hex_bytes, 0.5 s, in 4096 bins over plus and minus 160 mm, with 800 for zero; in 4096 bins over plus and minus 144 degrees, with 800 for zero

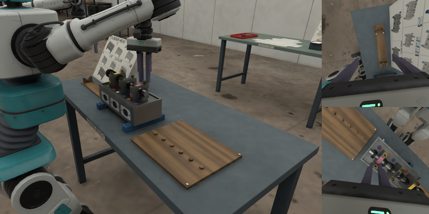R -63 322 941, 0 100 0, -93 0 36, 19. L -409 289 1278, 0 100 0, 80 0 59, 128. Base. Camera 504, 0 43 90, 100 -1 0

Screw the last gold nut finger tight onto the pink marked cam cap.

7FF7FF8047FE800483D9D800800800800800800004800800800
